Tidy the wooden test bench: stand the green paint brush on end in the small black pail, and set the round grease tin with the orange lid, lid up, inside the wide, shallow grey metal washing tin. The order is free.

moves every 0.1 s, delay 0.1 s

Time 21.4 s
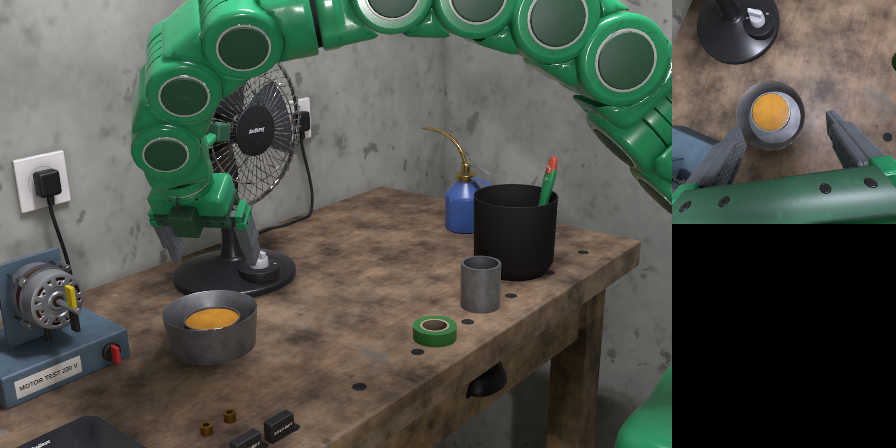C519 R457596496511587549597500477094e512513459

hold
hold
hold
hold
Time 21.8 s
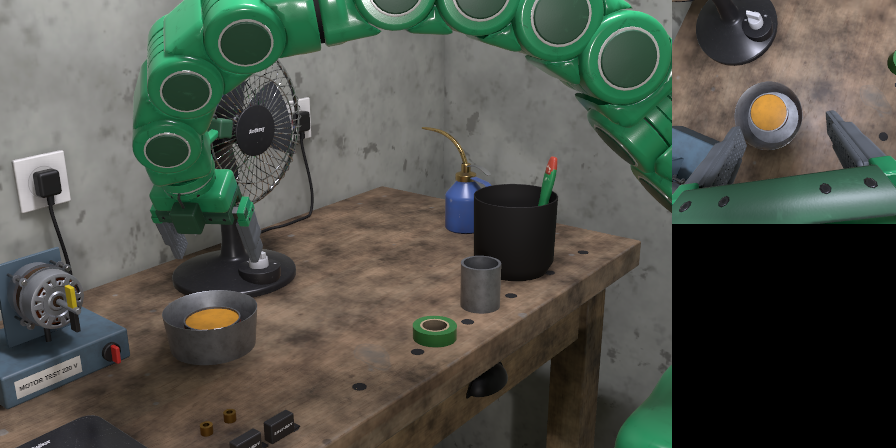C519 R458595496512587549597500476094e512513459

hold
hold
hold
hold
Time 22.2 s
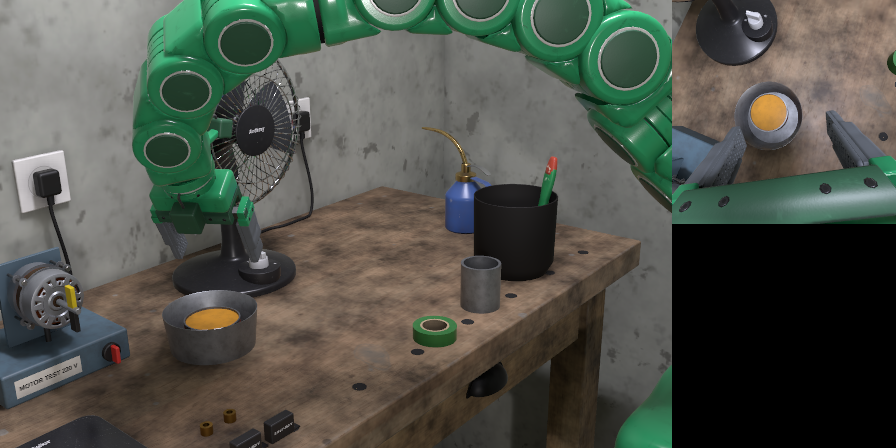C519 R458595496512586549597500476094e512513459

done
